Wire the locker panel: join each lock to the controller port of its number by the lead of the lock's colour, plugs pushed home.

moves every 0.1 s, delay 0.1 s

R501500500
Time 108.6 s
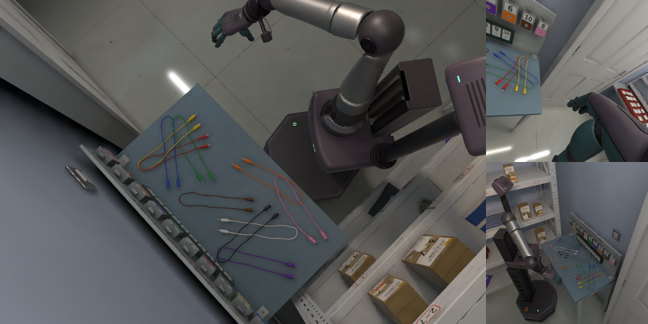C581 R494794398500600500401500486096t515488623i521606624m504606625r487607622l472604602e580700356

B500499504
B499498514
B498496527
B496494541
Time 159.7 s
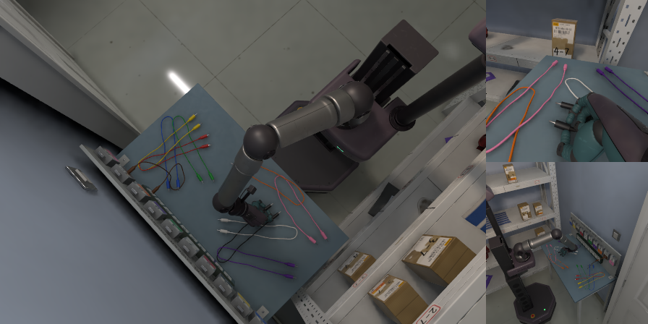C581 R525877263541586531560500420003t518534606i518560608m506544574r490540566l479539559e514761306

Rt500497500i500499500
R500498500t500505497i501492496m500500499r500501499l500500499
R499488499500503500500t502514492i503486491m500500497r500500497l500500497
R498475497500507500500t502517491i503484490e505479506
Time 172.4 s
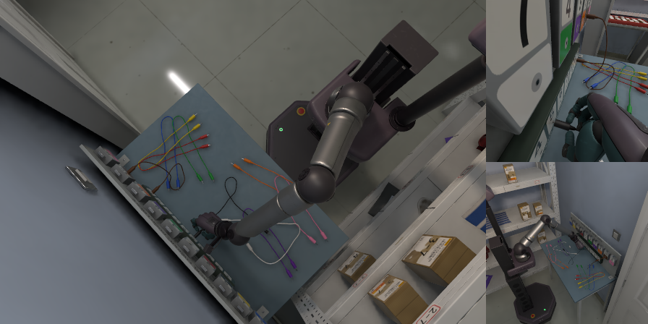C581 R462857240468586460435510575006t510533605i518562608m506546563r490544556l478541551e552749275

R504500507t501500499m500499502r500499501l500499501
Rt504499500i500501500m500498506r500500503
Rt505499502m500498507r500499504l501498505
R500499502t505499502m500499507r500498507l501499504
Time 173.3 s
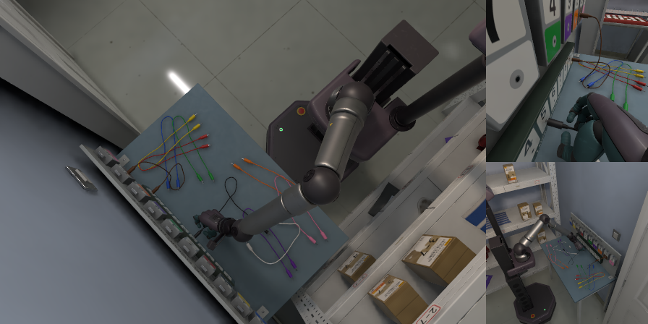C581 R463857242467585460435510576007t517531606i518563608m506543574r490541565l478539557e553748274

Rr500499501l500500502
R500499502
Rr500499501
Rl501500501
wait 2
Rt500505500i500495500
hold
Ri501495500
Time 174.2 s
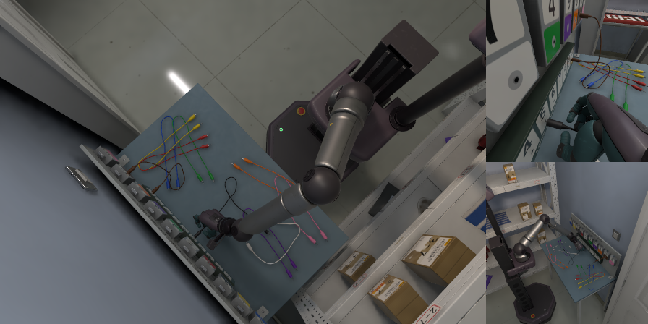C581 R463857242467585460435510576003t517534606i518561608m506543574r490540566l479539559e553748274

Ri501495500
Ri501495500
Rt500496500i500495500
Rt500497500
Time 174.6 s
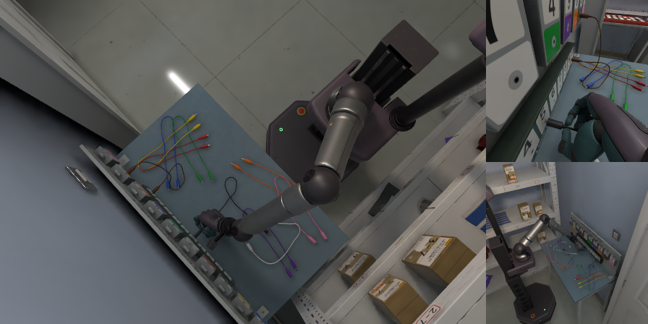C581 R463857242467585460435510576000t517536606i519555608m506543574r490540566l479539559e553748274

Rt501503498i501496497m500500499r500500499l500500499
Rt501509496i502493495m500500497r500500497l500500497
Rt501512494i502490493m500500497
R500499501t501512494i501490494m500500497r500500497
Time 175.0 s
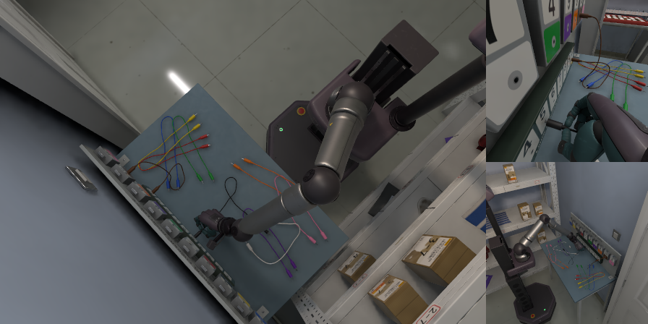C581 R463857242467585460435510576000t518536605i520553607m506543572r490540564l479539557e553748274

Rt501510495i501491495m500500497r500500497l501501498
Rt501506497i500494497m500500497l501501498
Rt501505498i500495497m500500497r500500497l501501498
R499498500t501505498m500500497r500500497l500500498
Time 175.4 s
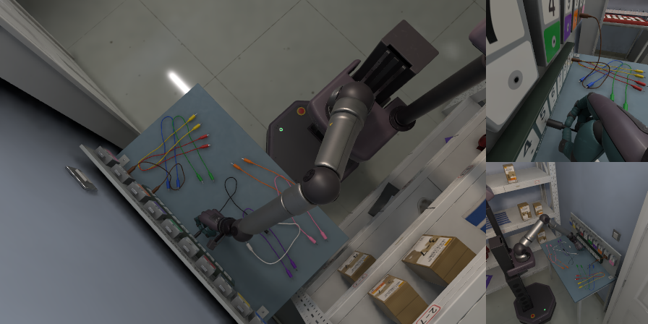C581 R463857242467585460435510576000t517537606i519553607m506543569r491540561l479540555e553748274

R497497498m500500497l500500498
R496497496m500500497r499501497l500500498
R494496494t501506497i501493497m500500497
R493497491t502508497i501492496m500501498l500501499
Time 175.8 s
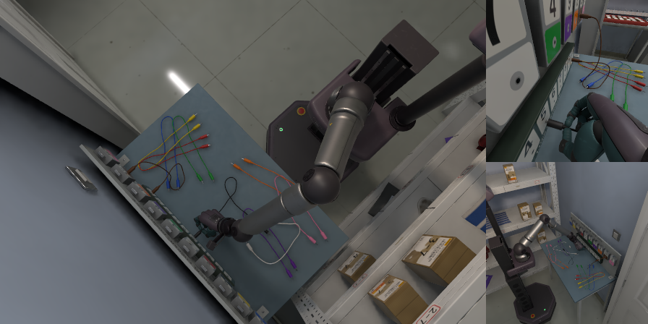C581 R463857242467585460436510576000t516537606i519553607m506543565r490540558l479540552e553748275

R492497490t503509496i502491495r500501499l500501499
R492497488t503510495i502490494m500501499
Rt503511494i502488493r500502499
Rt503512494
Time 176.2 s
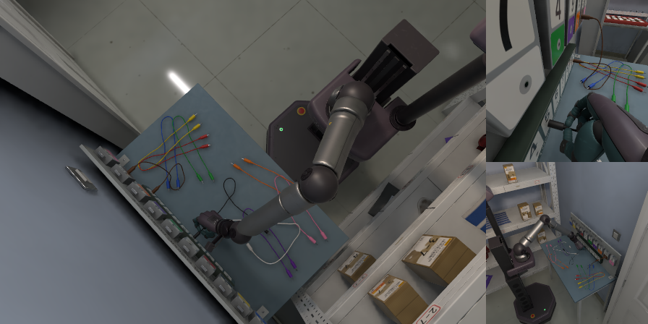C581 R462857241466586461436510576000t516537605i519553607m506545563r490541557l478542551e551749275

Ri502488493
hold
hold
hold
R499498498t503510495i502490494m500500501
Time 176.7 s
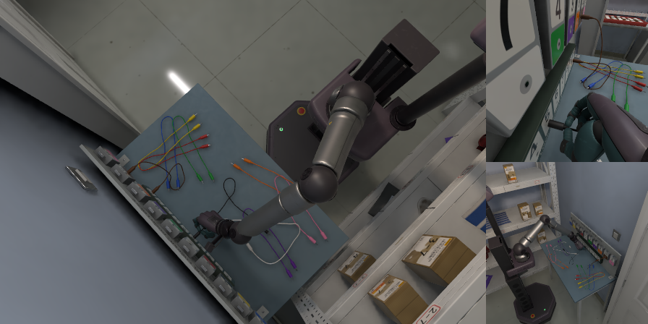C581 R462857241466586461436510576000t515538605i519553607m506545563r490542556l478542551e551749275

R502498502t503503498i501498498m500499505r500499502l500500502
R505496505t502495502i499507500m500499510r500498507l501498507
R508492507500499500500t502493501i499510500m500500508r500498509l500499505
R517487514501497499500t501492502i498510501m500500506l500499503
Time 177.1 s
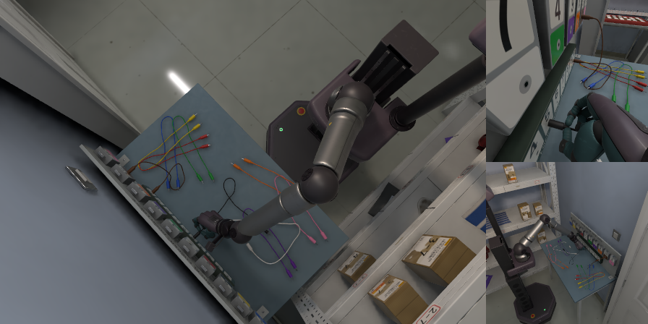C581 R462856241466585460436510576002t517534606i519559607m506543571r490540562l479540556e552748275

R527483518502494498500t500496500i499505501r500500504l500500502
R539484517506484495500m500500502
R547489510510474493500i500499500
R550496500514465492500l500500501
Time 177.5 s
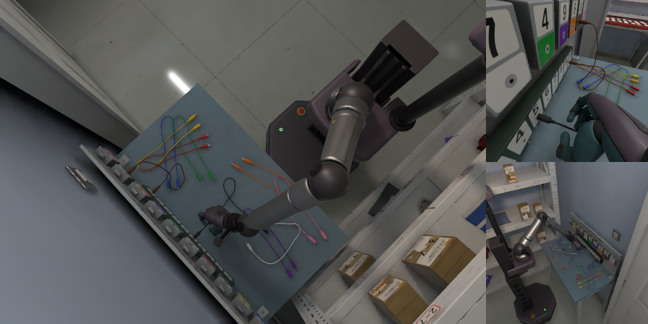C581 R473851245475588460426509567008t518530606i518564608m506544574r490540566l478540558e558738279

R549502493515461493500e512479511
R547506488513459496500l500499501e516488503
R545508485510460498500e526496493
R543510486505461501500e548510476
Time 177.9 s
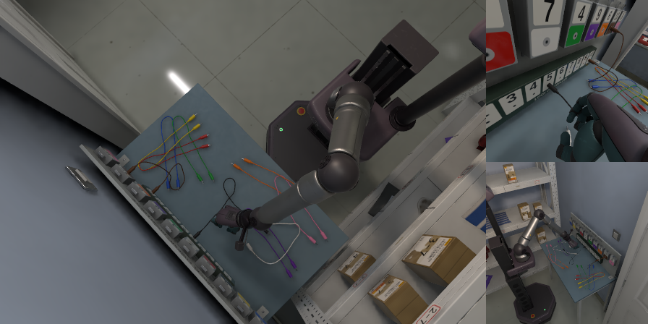C581 R488853243495594468406506532008t517530606i518563608m506544574r490540566l478539559e563733281

R541511487501464501500e574532460
R543512488496465501500l501500500e590555451
R544508486491464501500
R543504482486462502500
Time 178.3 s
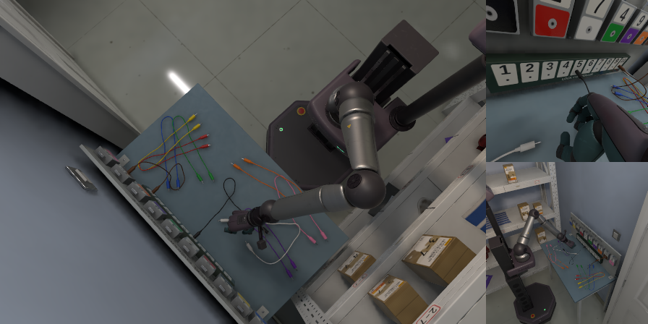C581 R502858239508594468400506495008t517530606i518563608m506544574r490540566l479539559e586745268

R541503481483460501500
R541507481483460499500e505538486
R540514483486462498500
R535521487489468498500
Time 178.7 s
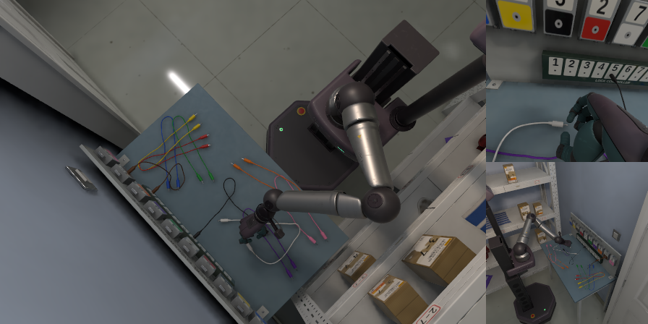C581 R515860232523588460411502454008t517530606i518563608m506544574r490540566l479539559e594759262

R526527491493477499500
R516525495496486499500
R508517498
hold
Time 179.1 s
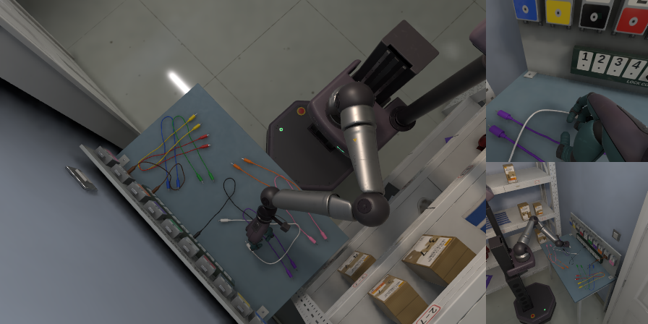C581 R522867230532586460423500437008t517530606i518563608m506544574r490540566l479539559e590767260

hold
R501500501500499500500
hold
hold
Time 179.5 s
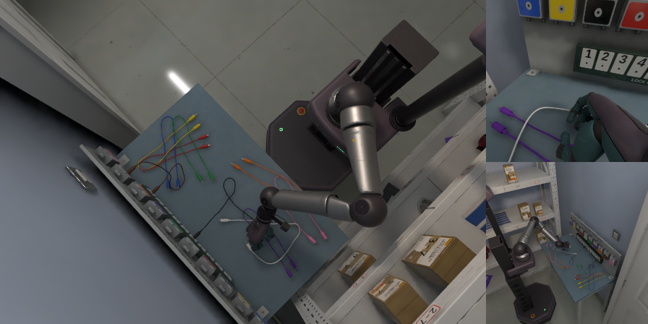C581 R523868229533586461424500435008t517530606i518563608m506544574r490540566l479539559e590768259

R500497501
R500486501
R500472501
R500454501e510465510
R500441502e512454515
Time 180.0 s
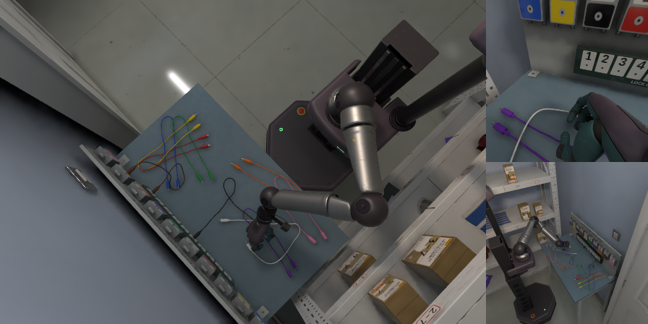C581 R523863229533586461424500435008t517530606i518563608m506544574r490540566l479539559e591762261

R500431501e515449519
R500427502e515446524
R500428501e515448526
R500432502e514452527
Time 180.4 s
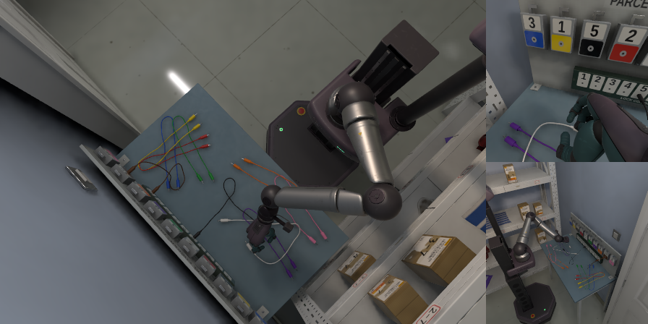C581 R523843229533586461424500435008t517530606i518563608m506544574r490540566l479539559e596746267

R500442502e512460525
R500454502e509470521
R500471502
R499484502
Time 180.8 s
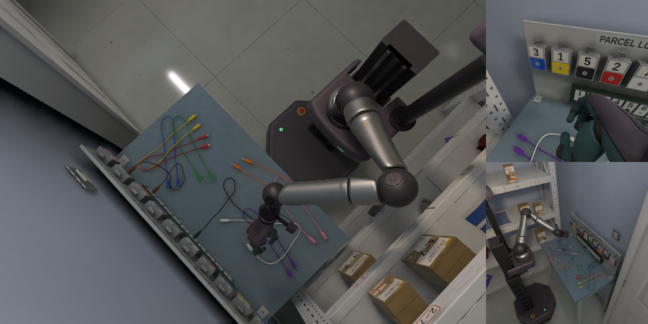C581 R523826229533586461424500435008t517530606i518563608m506544574r490540566l479539559e599735274

hold
R500497501
hold
hold
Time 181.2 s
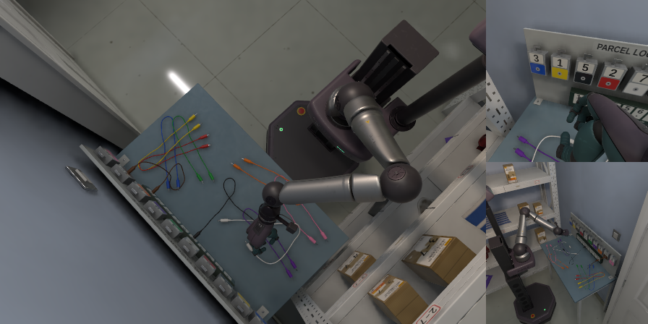C581 R523823229533586461424500435008t517530606i518563608m506544574r490540566l479539559e599734275

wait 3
R500502502500501499500
R501505503501502497500e495497501
R502510505501504495500e491494503
R503514506502506493500e486490505
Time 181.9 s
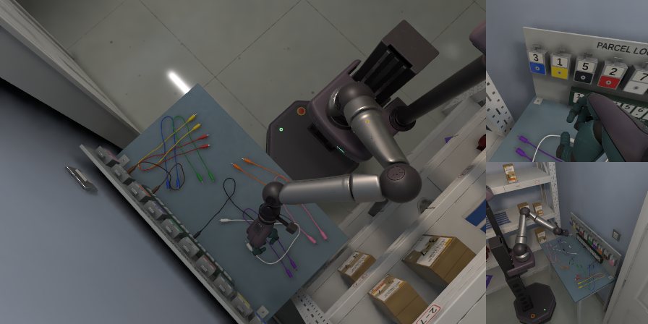C581 R523825230534585461423502437008t517530606i518563608m506544574r490540566l479539559e598734275

R505519507502508491500e482488507
R508522507503509489500e479486509
R511524506504510487500e475484512
R515524506504511486500e472481516
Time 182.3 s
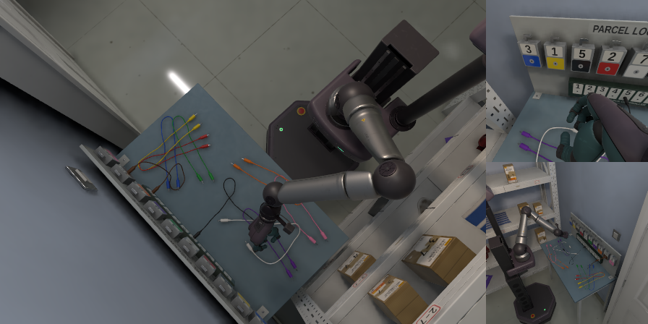C581 R525831231540582460418513444008t517530606i518563608m506544574r490540566l479539559e592730278

R518524506505511486500e470480519
R521522506506512486500e468479522
R523519506506512486500e467478525
R525514505506512487500e467478528
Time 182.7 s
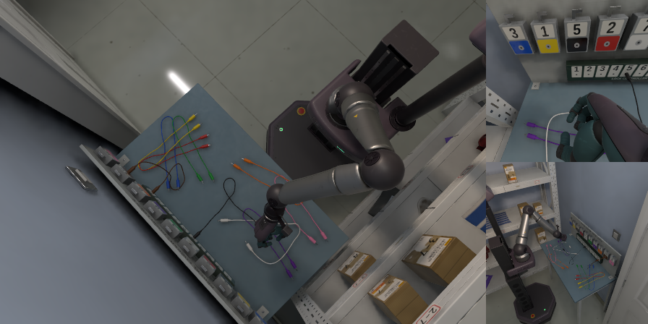C581 R531838233547578459415529456008t517530606i518563608m506544574r490540566l479539559e583723284

R525508503506511489500e467478531
R525502501505510492500e469478534
R522496501505510495500e471479535
R517493503505510498500e473481536
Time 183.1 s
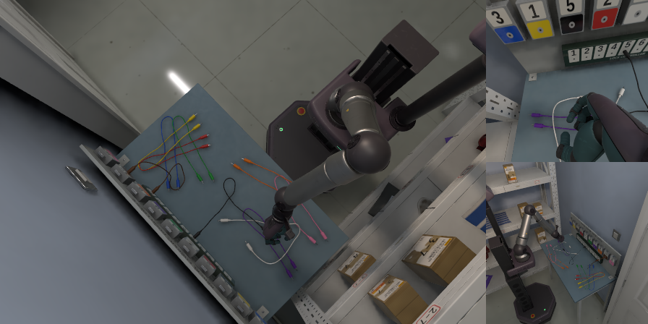C581 R539840233550575457414540468008t517530606i518563608m506544574r490540566l479539559e573717294

R509492508506511501500e474484536
R499492513507512506500e474487535
R486492519507514510500e474490533
R475493525507515514500e474493530
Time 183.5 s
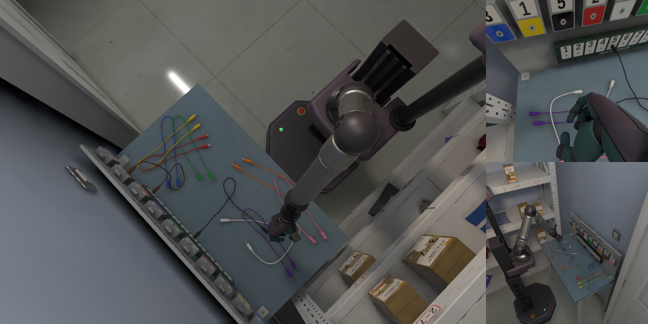C581 R540839236542580457409538482008t517530606i518563608m506544574r490540566l479539559e565712305

R467492527505515517500e475496527
R463490526503515519500e476498524
R462486522500514519500e479499521
R464482517498512519500e481500519
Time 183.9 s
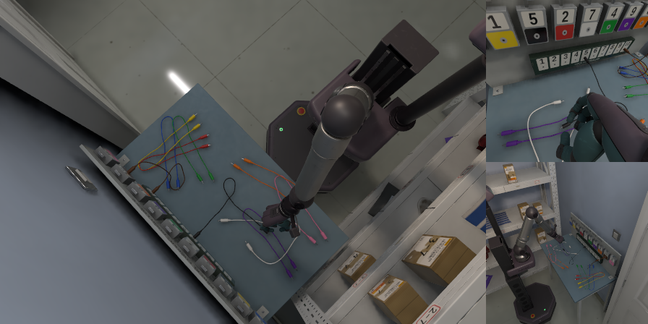C581 R528836244519588456402521499008t517530606i518563608m506544574r490540566l479539559e557711313

R469480513496510517500e484500517
R474480510495508515500e487500514
R480482507495507512500e490500512
R485486505495505509500e493500509
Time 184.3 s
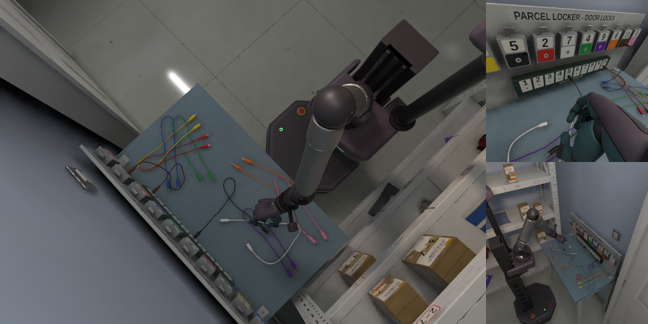C581 R519831247500587451400505508008t517530606i518563608m506544574r490540566l479539559e553711318

R491490503e495501506
R495494502498502503500
hold
hold
